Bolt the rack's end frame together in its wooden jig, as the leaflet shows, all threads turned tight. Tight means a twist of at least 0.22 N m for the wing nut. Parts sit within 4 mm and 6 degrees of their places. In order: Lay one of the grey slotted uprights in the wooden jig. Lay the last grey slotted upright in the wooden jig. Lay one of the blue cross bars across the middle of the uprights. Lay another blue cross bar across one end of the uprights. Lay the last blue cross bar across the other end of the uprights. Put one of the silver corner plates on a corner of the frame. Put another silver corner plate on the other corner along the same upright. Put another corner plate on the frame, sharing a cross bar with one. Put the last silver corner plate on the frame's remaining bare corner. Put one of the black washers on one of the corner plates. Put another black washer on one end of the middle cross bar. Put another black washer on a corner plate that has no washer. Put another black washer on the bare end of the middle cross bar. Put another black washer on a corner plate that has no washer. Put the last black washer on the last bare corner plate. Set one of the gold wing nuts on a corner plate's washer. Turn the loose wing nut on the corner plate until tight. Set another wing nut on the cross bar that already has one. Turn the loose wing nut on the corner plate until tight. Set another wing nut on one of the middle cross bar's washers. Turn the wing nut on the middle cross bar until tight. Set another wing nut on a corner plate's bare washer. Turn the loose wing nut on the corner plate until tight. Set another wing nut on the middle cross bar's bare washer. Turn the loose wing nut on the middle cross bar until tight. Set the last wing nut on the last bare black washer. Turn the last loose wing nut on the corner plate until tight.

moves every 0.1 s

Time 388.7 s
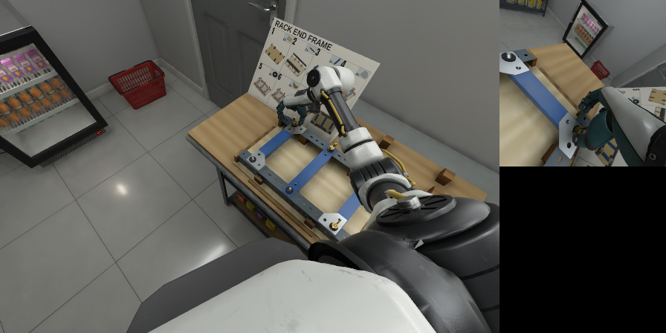C558 R535652395500600500413500549049t511512625i523576626m507576625r490540566l479539559e567608306 E474557

R485498501500492500500t507502500
R487498505500492500500t506505500
R490498509500492500500t505506500
R493498511500493500500t503508500
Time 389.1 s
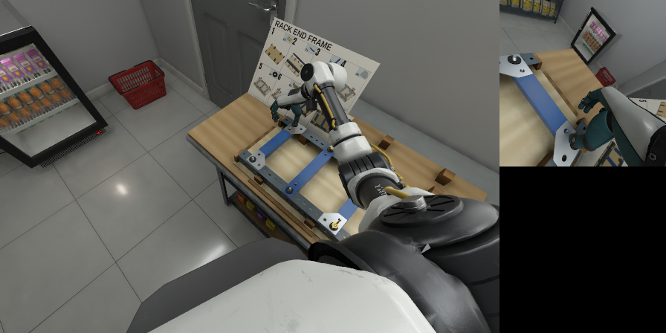C558 R530652396500600500408500539051t517510625i523576626m507576625r490540566l479539559e560607311 E474557

R497498512500494500500t501509499
R501498512501495500500t498510499
R507497510501495500500t496509499
R511497508501496500500t494507500
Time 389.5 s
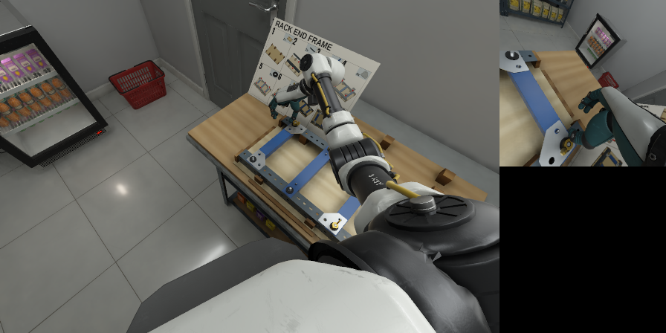C558 R531652401500600500405500532042t521519624i523576626m507576625r490540566l479539559e556603317 E474557

R514498504500497500500t493503500
R515498500500497500500t492500500
R515498495t493497500
R513499492501499499500t494494500
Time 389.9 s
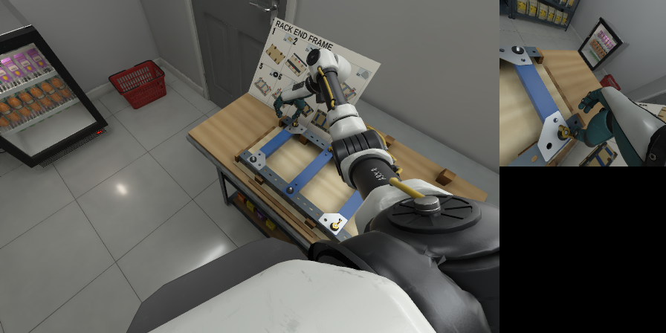C558 R535652401499600499404499528035t515526623i523576626m507576625r490540566l479539559e557600318 E474557

R509499492t496492501
Rt498491501
Rt501490501
Rt502491501
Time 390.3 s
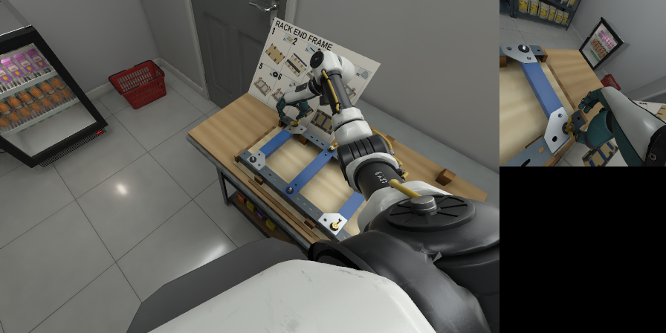C558 R537652400500600500404500528041t510520624i523576626m507576625r490540566l479539559e560601316 E474557

Rt503493501
R501498497t504494501
R501498495t504496500
R502498493t504497500
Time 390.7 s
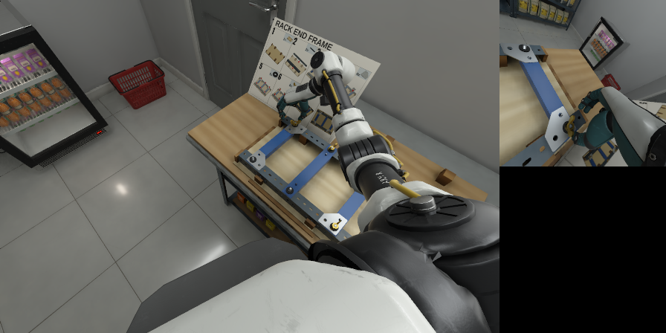C558 R538652399500600500404500528046t513515625i523576626m507576625r490540566l479539559e560602316 E474557

R502499492t504498500
R501498491t504498500
R499498491t504499500
R498498492t504499500
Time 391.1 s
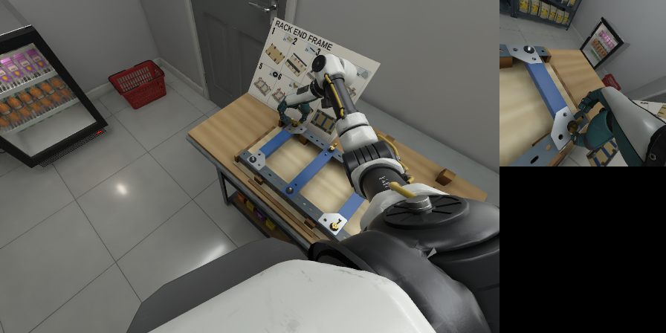C558 R538652397500600500404500528046t514515624i523576626m507576625r490540566l479539559e563603313 E474557

R497498492t504500500
R496498492
R495498492t505501500
R494498494
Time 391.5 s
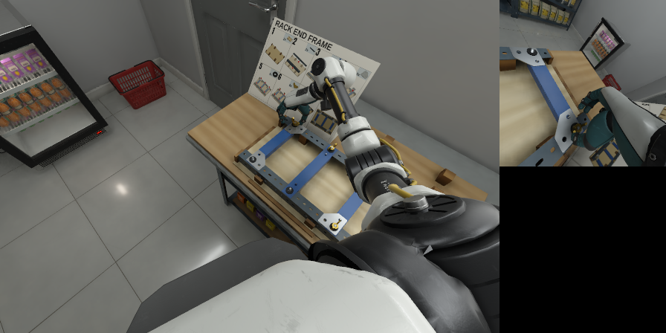C558 R537652395500600500404500528046t514515624i523576626m507576625r490540566l479539559e565605311 E474557

R493498494t505502501
R492498495t505503501
R491498496t506505500
R499498498500500500500t506506500
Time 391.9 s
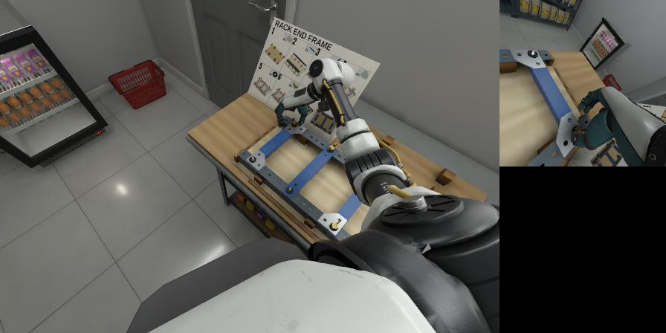C558 R535652394500600500404500528048t514513625i523576626m507576625r490540566l479539559e564606310 E474557

Rt506507500
Rt506508500
Rt504506499
R498498498
hold
Rt504504499i500501500m500501500
R498498498500500501500t503503500i500502500m500502500
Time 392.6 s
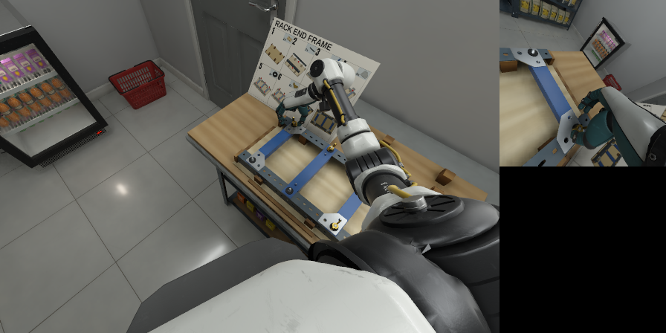C558 R536652394501600500404501528044t516517624i523576626m507576625r490540566l479539559e564606310 E474557

R499498499
R500498501500499501500t503503500
R501498501500499501500
R501499501t502501500
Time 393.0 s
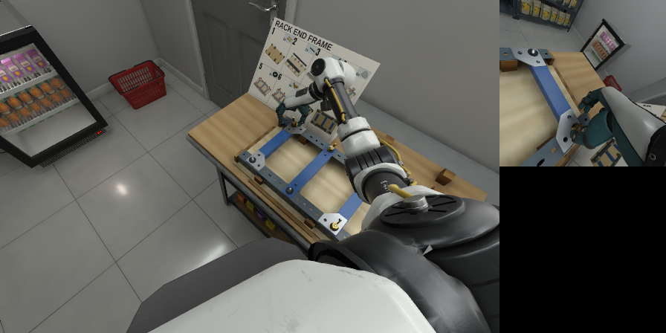C558 R537652394500600500404500527045t517517625i523578626m507578625r490540566l479539559e564605311 E474557

Rt500501500
hold
Rt498499500
Rt497498500
Rt497507500i500492500m500493500
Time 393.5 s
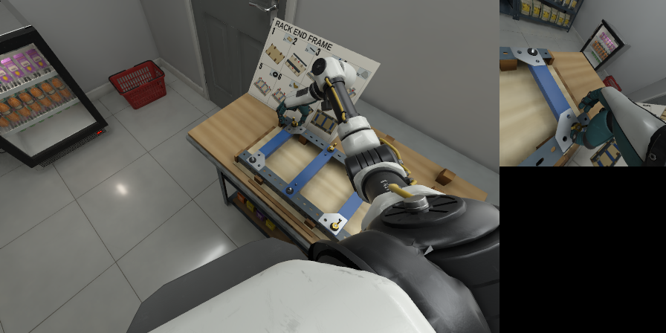C558 R537653395499600500404499527046t516517625i523578626m507578625r490540566l479539559e564604312 E474557

R501498498t498512500i500487500m500488500
R503497498t500512500i500487500m500488500
R504497498t501504499i500499499m500499499
R503498498t502516495i499496498m499497497r500500498l500500498
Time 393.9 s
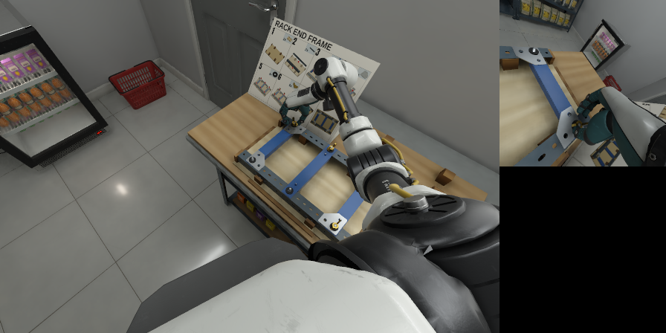C558 R538652395499600500404499527026t515526624i523567625m507567625r490540566l479539559e565604312 E474557

R503498498t503528489i499490496m499491495r500500497l500500497
R503498497t504535484i498485494m499486493r500500497l501500497
R501497498i499488495m500489495r500500497l501501497
R499496498t504526488i499491498m500487496r500500497
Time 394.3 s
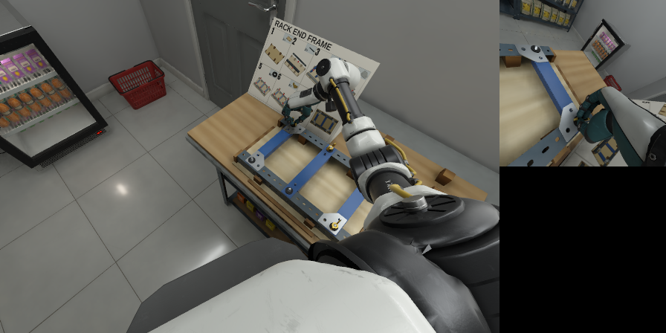C558 R540653394499600500404499527001t515542620i522555621m506561622r490540562l479540555e566604311 E474557

R499496498t504522489m500488496r500500497l500500498
Rt504520490i499494498m499489496r500500497l500500498
R501498498t503509497i499493498m499492498l500500498
Rt500481508i501508503m500506504r500500503l500499502
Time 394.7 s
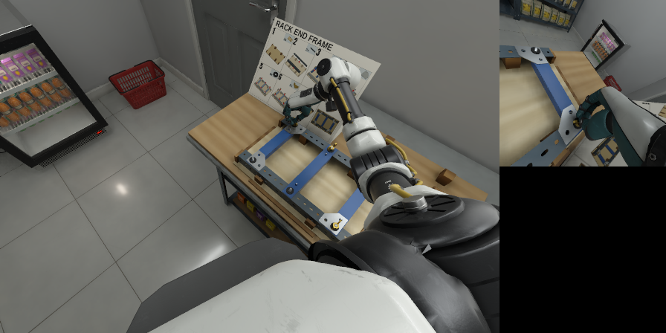C558 R540652394499600500404499527000t515549618i522555623m506556622r490540559l479540553e567604311 E474557

Rl500499503
Rm501507503
Rt502484504m500503501r500500502l500500502
Rt503490502m500501500r500500502
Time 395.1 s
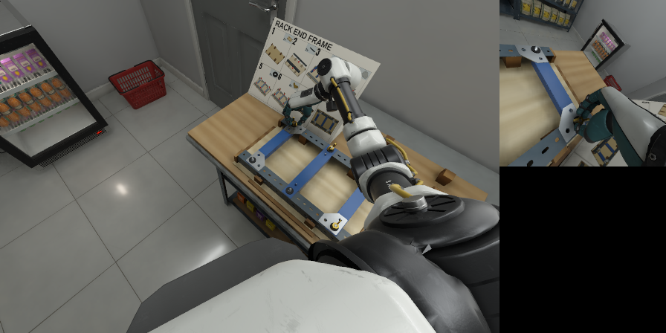C558 R540653394499600500404499527018t515530625i523563625m506563626r490540563l478539557e567604311 E474557

Rt501498500r500500502l500500502
Rt500502499m500499500r500500502
R499498499500504500500l501500502
R500498499500509499500
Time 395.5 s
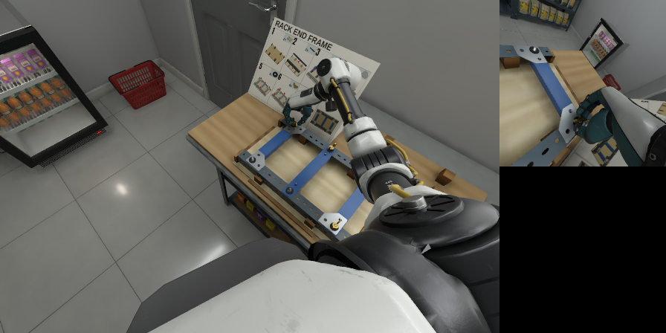C558 R540652394499600500405499530017t515531624i523563625m506563625r490540566l479539559e567604311 E474557

R500498499500514499500
R500498499500518499500
R499498499501521500500
R499498499501522500500
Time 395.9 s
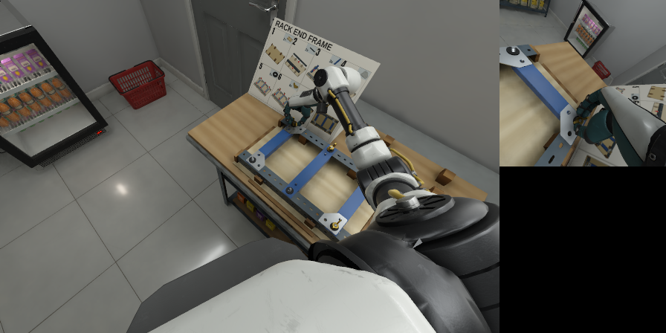C558 R540652394500600500415500553017t515531624i523563625m506564626r490540566l479539559e571607306 E474557

R499498499501522500500m500499499
R500498500500522500500
R500499500500522500500m500497499
R500498501500522500500
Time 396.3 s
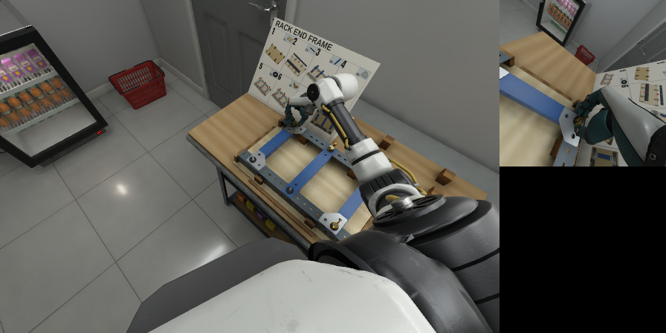C558 R540652394500600500431500573019t514530624i523563625m507565626r490540566l479539559e573610300 E474557

R499498500500522500500
R499499500500522499500t502502500m499496498
R499499500500522499500t503503500m498495498
R500499500500522499500
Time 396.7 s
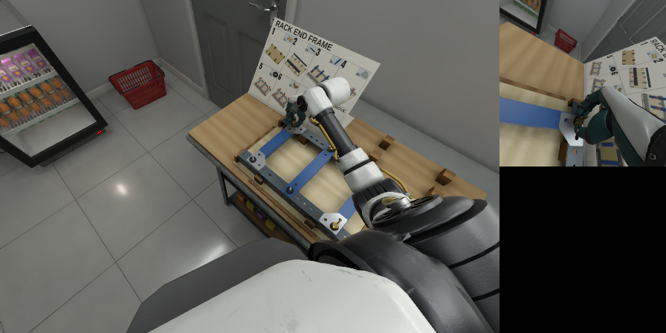C558 R540652395500600500459500591020t513529624i523563625m507565626r490540566l479539559e570615297 E474557

R500498500501521500500t504504500m498495498
R501498500501519500500m499494498
R501499500500515499500t505505500
R501499500500511499500
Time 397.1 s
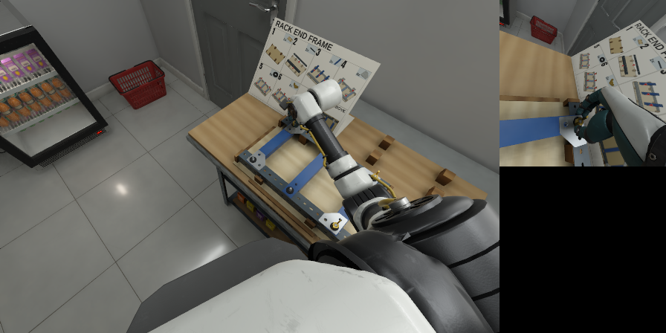C558 R540652395500600500481500598020t513529625i523563625m507565626r490540566l479539559e565618295 E474557

R501499499500508499500t506505499m498493497
R501499499500506499500t506506499
R501499499500506499500t507506499
R501499499500506500500t507506499m499492497
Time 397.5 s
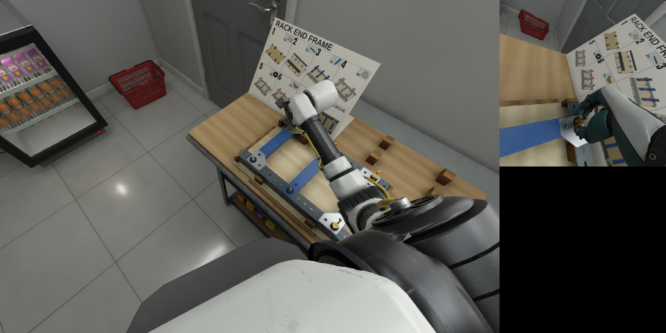C558 R540652395500600500489500599019t513529625i523563625m506564626r490540566l479539559e563619294 E474557

R501499499500507500500
R501499499500507499500t507507498m499492496
R501499499500507499500
R499498499500500500500t508508498m499491496
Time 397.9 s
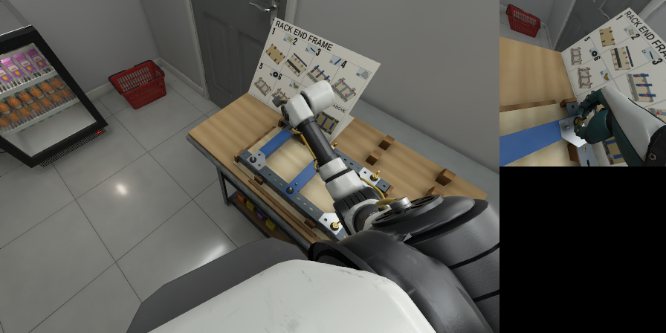C558 R540652395500600501497499600020t513529625i523563625m506564626r490540566l479539559e561620294 E474557

hold
Rt509509498
Rm499491496
hold
Rt509507498i500502500m499493496
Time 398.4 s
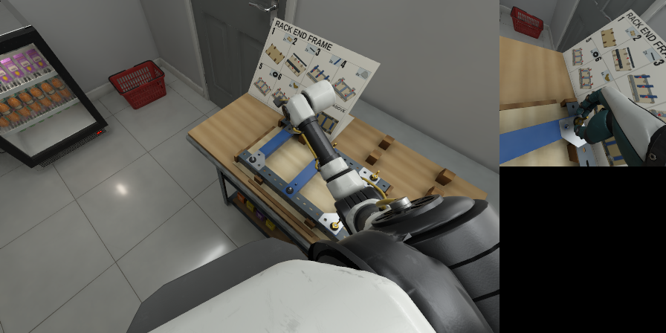C558 R539652395499600500493500600019t514529625i523563625m506564625r490540566l479539559e561619294 E474557

R501498499500494500500
R502498499500485499500
R502498498500479499500
R501498498501477499500m499494497
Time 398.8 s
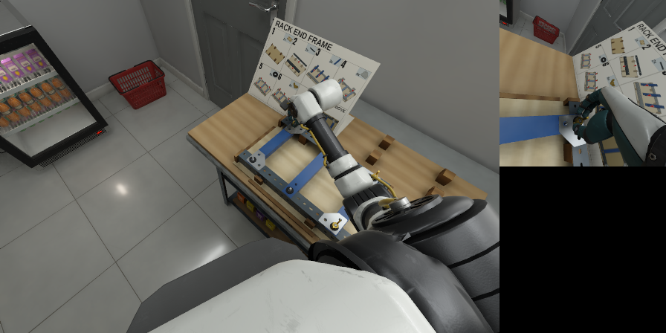C558 R540653395500600500473500596018t518531624i523565625m506563624r490540566l479539559e565618295 E474557

R501496498501479500500m499495498
R500494498500483500500t503504499
R500489498500488500500t501503499
R499484498500492500500t499502499m499497499
